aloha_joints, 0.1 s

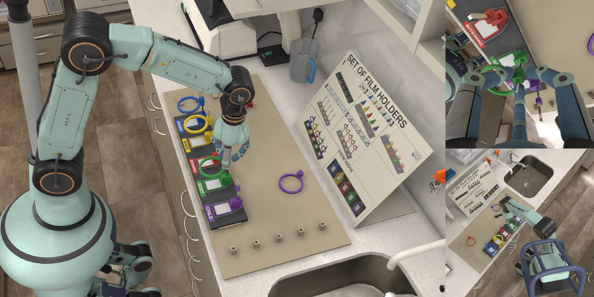R joints 8 8 105 1 63 49, 396 -59 121, -10 1 -100, 53 -85 -6, 23, tips 0 -19 146, 16 10 146, -18 10 146. Torso joints 225. Base. Camera 145 -868 1086, 19 65 -74, 96 -29 -1
[0.144, 0.131, 1.835, 0.019, 1.103, 0.856, 0.16, 0.000, -0.019, 0.146, 0.016, 0.010, 0.146, -0.018, 0.010, 0.146, 0.225, 0.000, 0.000, 0.000]

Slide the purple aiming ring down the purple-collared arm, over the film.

[0.145, 0.119, 1.821, 0.018, 1.128, 0.856, 0.21, 0.000, -0.023, 0.146, 0.020, 0.012, 0.146, -0.021, 0.012, 0.146, 0.225, 0.000, 0.000, 0.000]
